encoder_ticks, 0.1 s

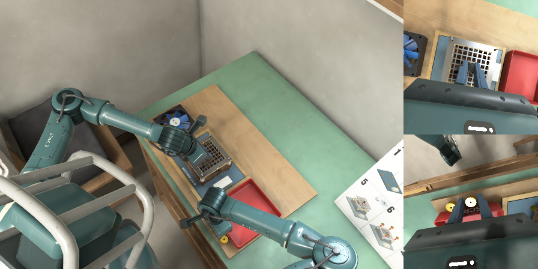R joints 91 39 -106 129 -99 77 -64, 319 -116 830, 0 0 -100, 43 90 0, 32. L joints 91 27 -96 109 -117 69 63, 494 16 907, 45 -21 -86, -42 -91 1, 15. Torso joints 334. Base. Camera 39 -272 1854, 45 30 -84, 51 -86 -3
3082,2489,839,3513,917,2928,1321,32,3088,2357,959,3283,718,2835,2765,15,334,0,0,2048

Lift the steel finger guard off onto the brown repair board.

3082,2489,839,3513,916,2928,1321,32,3096,2357,965,3285,727,2841,2762,0,334,0,0,2048
